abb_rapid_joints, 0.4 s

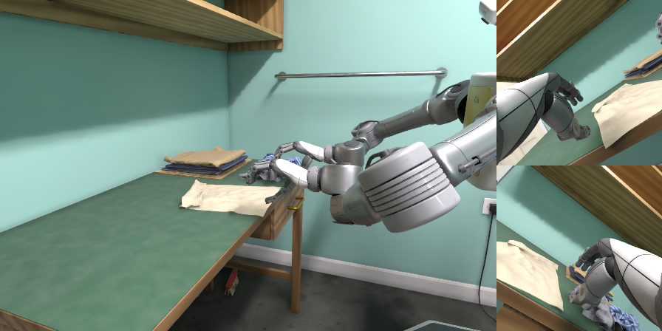R joints 56 41 -83 117 -27 -86 100, 654 -52 882, 74 4 -67, 67 3 74, 54, tips 13 16 134, 24 86 135, 6 86 135, -11 87 132. L joints 54 65 -87 123 -32 -71 113, 646 203 883, 74 -4 -67, -67 4 -74, 54, tips 13 -16 134, 25 -86 135, 7 -86 135, -11 -86 131. Torso joints 609. Base. Camera 360 1022 1171, 36 -90 -25, -93 -37 -1
T_ROB_R: MoveAbsJ [56.2,40.5,-83.4,116.5,-26.5,-85.9,100.2], vmax, fine, tool0;
T_ROB_R: g_MoveTo 53.6;
T_ROB_R: Set_thumb [12.9,16.0,134.2];
T_ROB_R: Set_index [24.5,85.9,135.3];
T_ROB_R: Set_middle [6.2,85.8,135.2];
T_ROB_R: Set_ring [-11.3,86.5,131.6];
T_ROB_L: MoveAbsJ [53.7,65.3,-87.1,123.0,-32.2,-71.4,113.4], vmax, fine, tool0;
T_ROB_L: g_MoveTo 53.8;
T_ROB_L: Set_thumb [12.8,-15.6,134.0];
T_ROB_L: Set_index [24.9,-85.7,135.2];
T_ROB_L: Set_middle [6.7,-85.5,135.0];
T_ROB_L: Set_ring [-11.3,-86.2,131.0];
Set_torso [609.3];
Set_base [0.0,0.0,0.0];

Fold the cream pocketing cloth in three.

T_ROB_R: MoveAbsJ [56.0,39.9,-83.3,116.3,-25.5,-86.5,99.7], vmax, fine, tool0;
T_ROB_R: g_MoveTo 61.3;
T_ROB_R: Set_thumb [11.9,11.0,134.2];
T_ROB_R: Set_index [24.5,90.9,135.3];
T_ROB_R: Set_middle [6.2,90.8,135.2];
T_ROB_R: Set_ring [-11.3,91.5,131.6];
T_ROB_L: MoveAbsJ [53.5,64.3,-87.4,123.1,-31.4,-72.1,112.5], vmax, fine, tool0;
T_ROB_L: g_MoveTo 61.7;
T_ROB_L: Set_thumb [11.9,-10.6,134.0];
T_ROB_L: Set_index [24.9,-90.7,135.2];
T_ROB_L: Set_middle [6.7,-91.5,135.0];
T_ROB_L: Set_ring [-11.3,-91.2,131.0];
Set_base [-0.1,0.0,0.0];
